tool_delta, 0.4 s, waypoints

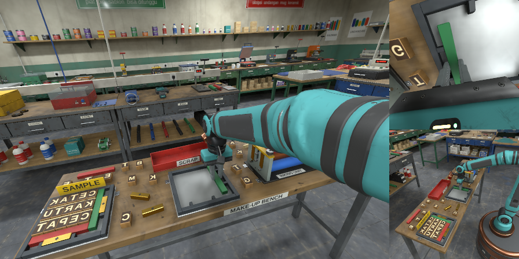R 63 470 550, 0 100 0, -96 0 -28, 21. Camera 498, -2 43 90, 100 5 0

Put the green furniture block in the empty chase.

R499500500500500499515
